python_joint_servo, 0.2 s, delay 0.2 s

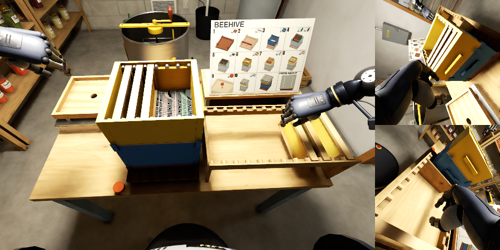R joints 88 79 -102 97 125 -60 -89, 464 -360 225, 17 0 -98, 0 100 0, 14, tips 15 26 125, 16 67 126, 6 43 74, -10 40 66, -22 39 60. L joints 46 52 -8 98 92 -98 -68, 527 335 402, 43 0 -90, -1 100 0, 22, tips 15 -21 124, 15 -73 126, 6 -44 74, -10 -40 66, -22 -39 59. Torso joints 701. Base. Camera 123 -3 703, 59 -2 -81, -3 -100 0
right.servo_j([1.530, 1.371, -1.774, 1.700, 2.183, -1.043, -1.555])
right.gripper.move(0.014)
right.move_thumb(0.015, 0.026, 0.125)
right.move_index(0.016, 0.067, 0.126)
right.move_middle(0.006, 0.043, 0.074)
right.move_ring(-0.010, 0.040, 0.066)
right.move_little(-0.022, 0.039, 0.060)
left.servo_j([0.811, 0.911, -0.136, 1.713, 1.606, -1.717, -1.189])
left.gripper.move(0.022)
left.move_thumb(0.015, -0.021, 0.124)
left.move_index(0.015, -0.073, 0.126)
left.move_middle(0.006, -0.044, 0.074)
left.move_ring(-0.010, -0.040, 0.066)
left.move_little(-0.022, -0.039, 0.059)
torso.move(0.701)
base.move(0.000, 0.000, 0.000)

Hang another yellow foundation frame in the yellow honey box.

right.servo_j([1.494, 1.353, -1.813, 1.474, 2.287, -1.112, -1.789])
right.gripper.move(0.013)
right.move_index(0.015, 0.067, 0.126)
right.move_middle(0.006, 0.044, 0.074)
right.move_little(-0.021, 0.039, 0.060)
left.servo_j([0.807, 0.912, -0.136, 1.714, 1.605, -1.715, -1.191])
torso.move(0.702)
